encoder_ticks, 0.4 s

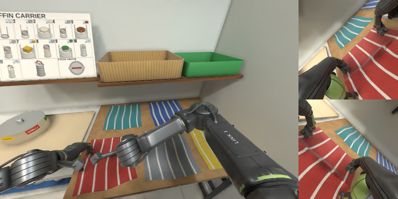R joints 84 10 -98 119 -137 94 -77, 379 51 806, 2 -1 -100, 99 11 2, 58, tips 15 10 124, 24 83 125, 6 83 125, -10 41 66, -21 39 59. L joints 68 78 -84 141 41 -65 64, 370 245 805, 1 1 -100, -99 15 -1, 58, tips 15 -10 124, 24 -83 125, 6 -83 125, -10 -41 66, -21 -39 59. Torso joints 309. Base. Head -9 34. Camera 109 -11 1296, 81 -12 -57, -15 -99 0
3001,2166,929,3406,491,3121,1178,58,15,10,124,24,83,125,6,83,125,-10,41,66,-21,39,59,2822,2935,1091,3654,2517,1313,2779,58,15,-10,124,24,-83,125,6,-83,125,-10,-41,66,-21,-39,59,309,0,0,2048,1951,2440

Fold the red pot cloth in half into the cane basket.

2992,2166,917,3401,478,3114,1181,58,15,10,124,24,83,125,6,84,125,-10,41,66,-21,39,59,2808,2932,1084,3648,2496,1321,2786,58,15,-10,124,23,-84,125,6,-83,125,-10,-41,66,-21,-39,59,309,0,0,2048,1950,2440
